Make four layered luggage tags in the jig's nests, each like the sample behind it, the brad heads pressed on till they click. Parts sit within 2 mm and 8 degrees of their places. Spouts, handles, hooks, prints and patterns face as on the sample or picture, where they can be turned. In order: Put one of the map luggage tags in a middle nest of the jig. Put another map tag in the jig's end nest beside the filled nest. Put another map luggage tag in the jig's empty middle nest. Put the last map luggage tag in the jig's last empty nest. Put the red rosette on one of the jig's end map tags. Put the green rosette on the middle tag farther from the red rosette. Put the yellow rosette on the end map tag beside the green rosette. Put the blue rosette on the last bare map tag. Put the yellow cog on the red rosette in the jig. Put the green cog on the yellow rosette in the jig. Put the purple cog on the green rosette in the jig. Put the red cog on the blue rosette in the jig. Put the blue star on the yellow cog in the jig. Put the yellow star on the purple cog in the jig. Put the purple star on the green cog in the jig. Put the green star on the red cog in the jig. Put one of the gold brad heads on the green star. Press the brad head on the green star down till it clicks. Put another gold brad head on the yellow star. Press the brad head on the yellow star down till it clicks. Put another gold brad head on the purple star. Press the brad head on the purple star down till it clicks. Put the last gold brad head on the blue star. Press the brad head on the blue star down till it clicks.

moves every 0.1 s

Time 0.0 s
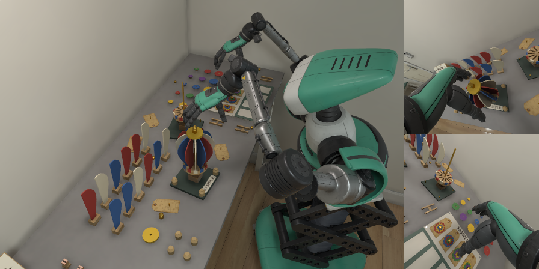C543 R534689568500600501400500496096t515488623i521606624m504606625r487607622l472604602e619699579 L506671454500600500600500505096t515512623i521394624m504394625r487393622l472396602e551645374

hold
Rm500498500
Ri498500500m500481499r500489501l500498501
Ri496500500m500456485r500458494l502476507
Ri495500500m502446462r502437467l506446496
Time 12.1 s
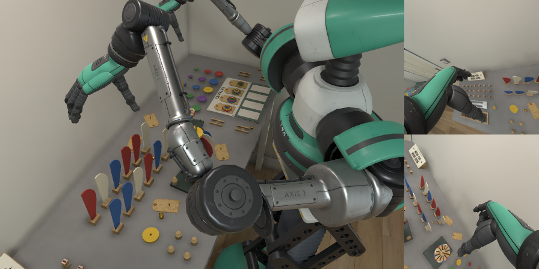C543 R471626505501600500401501487072t515488623i515606624m506543574r490540566l478539560e552636520 L453606387500600500599500512096t515512623i521394624m504394625r487393622l472396602e510600322

R485517519497493499500e490511493
R480524521497490498500e486512491
R476531522497488498500e482513489
R474538519497485499500e479514488
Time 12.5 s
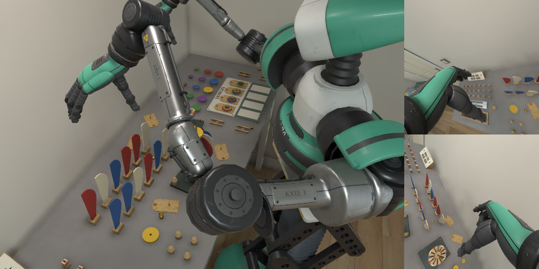C543 R465633512504600496403503476072t515488623i515606624m506543574r490540566l478539560e547641516 L453606387500600500599500512096t515512623i521394624m504394625r487393622l472396602e510600322

R471543514497482500500e476514485
R468547508498480500500e472511483
R467549500499478501500e469507481
R467550493499477501500e468504480
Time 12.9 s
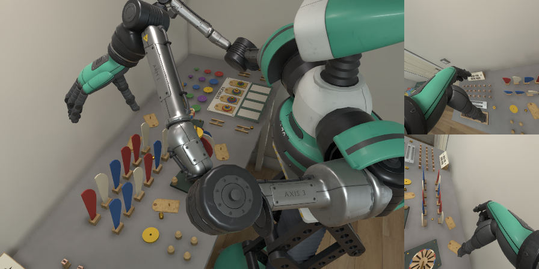C543 R451654517507600493415502448072t515488623i515606624m506543574r490540566l478539560e536645510 L453606387500600500599500512096t515512623i521394624m504394625r487393622l472396602e510600322

R468547486500476502500e468501479
R470542481501476503500
R473536478502476504500
R477529479503478505500
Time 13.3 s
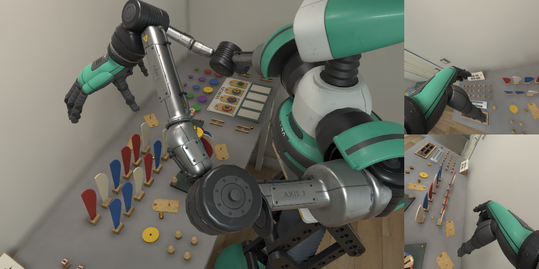C543 R440670511507600494434500425072t515488623i515606624m506543574r490540566l478539560e522644502 L453606387500600500599500512096t515512623i521394624m504394625r487393622l472396602e510600322

R482523480503481505500
R486517484503484504500
R490513487502487503500
R493508491502491502500
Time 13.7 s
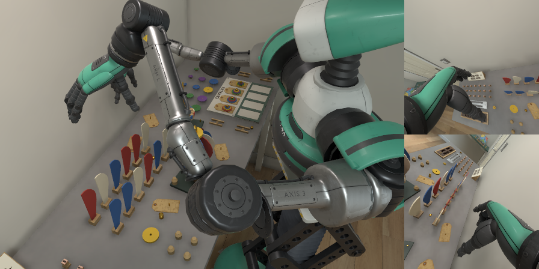C543 R433679504502600499456500410072t515488623i515606624m506543574r490540566l478539560e514641495 L453606387500600500599500512096t515512623i521394624m504394625r487393622l472396602e510600322

R496504495501495501500
hold
hold
hold
hold
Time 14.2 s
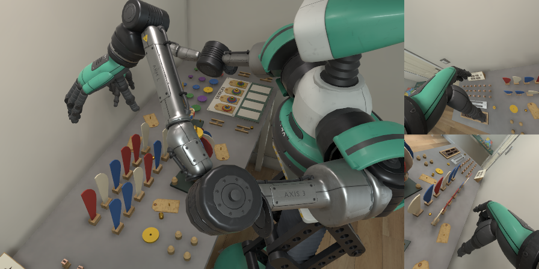C543 R431681502501600500462500408072t515488623i515606624m506543574r490540566l478539560e512639494 L453606387500600500599500512096t515512623i521394624m504394625r487393622l472396602e510600322

R501501500500500501500
R501507500501501502500t500506502i500495502
R501517500502503504500t500511502i500489502
R501530500503505507500t500511501i500489501
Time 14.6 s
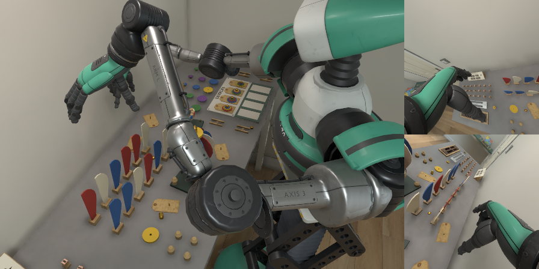C543 R431684502498600501460500408063t515494625i515599626m506543574r490540566l478539560e515643495 L453606387500600500599500512096t515512623i521394624m504394625r487393622l472396602e510600322

R501542500503507508500t500510499i500488496e525528506
R501550500504507509500t500508495i500490491
R501553500504507509500t500510490i500488484
R501554499504507509500t501512483i501489486
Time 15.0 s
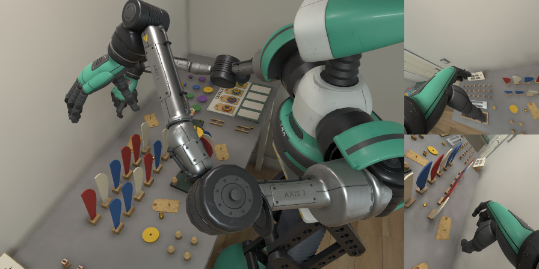C543 R431700503489599507453501412043t515506622i515584619m506543574r490540566l478539560e524654496 L453606387500600500599500512096t515512623i521394624m504394625r487393622l472396602e510600322

R501553500505508509500t500510487i501490492
R501552499506508509500t500511492i501490498
R501550500506507509500t501510498i502489500
R501541499505505507500t502511499i501495500
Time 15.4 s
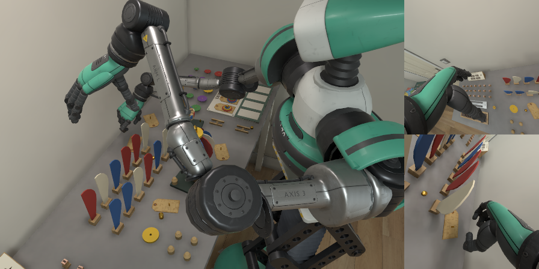C543 R431722503478596516443501418021t516520607i517570608m506543574r490540566l478539560e531663492 L453606387500600500599500512096t515512623i521394624m504394625r487393622l472396602e510600322

R501529500504504506500i500495500
R500517500t500505500i500497500
R500510500t499496499i501495498r500500499l501500499
R500504500t500506496i502487494m500500498r500500497l501500498
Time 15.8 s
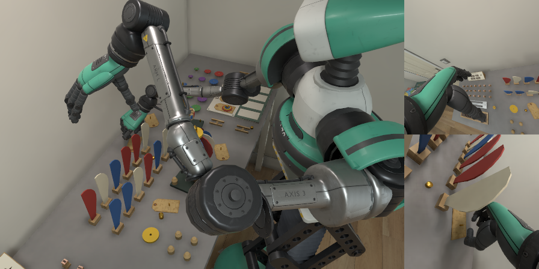C543 R431733503473594521440500420010t517529606i518563607m506543574r490540566l479539560e532666489 L453606387500600500599500512096t515512623i521394624m504394625r487393622l472396602e510600322

R500502499t501501500i500501500m500500501r499500500l501500500
R500501499500501500500t500502501i499504502m500500501r500500501l500500501
R500500500t500499502
hold
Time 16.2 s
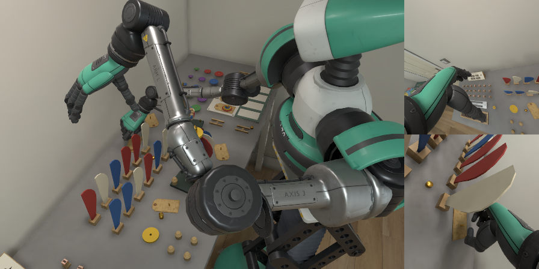C543 R430734503473594521439500421007t517531606i518563607m506543574r490540566l479539560e532666489 L453606387500600500599500512096t515512623i521394624m504394625r487393622l472396602e510600322

hold
hold
R501504499
R502508499
R503511498499500499500
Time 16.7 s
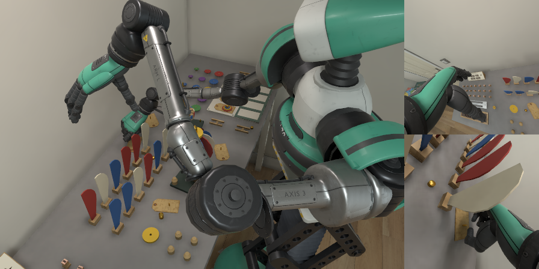C543 R431736503473594521439500421007t517531607i518563607m506543574r490540566l479539560e532666489 L453606387500600500599500512096t515512623i521394624m504394625r487393622l472396602e510600322

R502512499t500503500i500498500
R501510500t500505500i501495501
R500507500i501495500
R500504500t500503500i501495500
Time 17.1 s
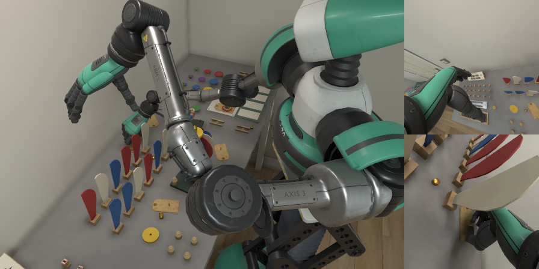C543 R431740502474594520439500421001t518535607i519558608m506543574r490540566l479539560e530666487 L453606387500600500599500512096t515512623i521394624m504394625r487393622l472396602e510600322

R500503500i500495500
Rt500501500i500495500
Rt500502500i500495500
R500500500t500503500
Rt500499499i500499499
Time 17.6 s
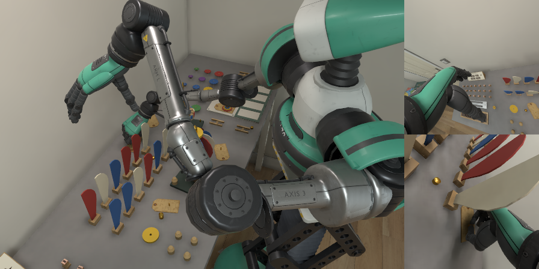C543 R431740502474594520439500421000t517536607i519553608m506543574r490540566l479539560e530666487 L453606387500600500599500512096t515512623i521394624m504394625r487393622l472396602e510600322

Rt500501498i500498498m500500498r500500498l500500498
Rm500500497r500500497
Rt501503499i501497499m500500497r500500497l500500497
Rm500500497r500500497
Rt500502499r500501498l500501498
Rm500501498
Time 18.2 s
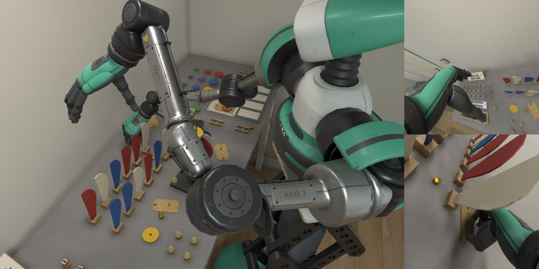C543 R431740502474594520439500421000t518537606i520552608m506543570r490540562l478540556e530666487 L453606387500600500599500512096t515512623i521394624m504394625r487393622l472396602e510600322

R500498500r500501499
R500496500
R500493500
R500487500
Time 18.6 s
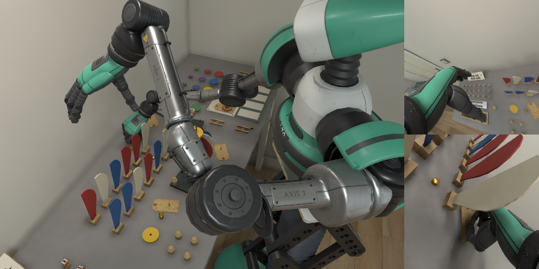C543 R431740502474594520439500421000t518537606i520552608m506544569r490541561l478540556e530666487 L453606387500600500599500512096t515512623i521394624m504394625r487393622l472396602e510600322

R501479500
R501468500
R500457500
R500449500500499500500
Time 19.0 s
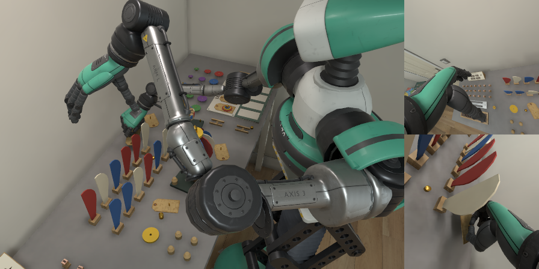C543 R431727503474594521439500421000t517537606i520552608m506544569r490541561l478540556e535666492 L453606387500600500599500512096t515512623i521394624m504394625r487393622l472396602e510600322

R500445499t501503499l501500499
R500445499i500497498m500500499r499500499
R499447500
R500456500
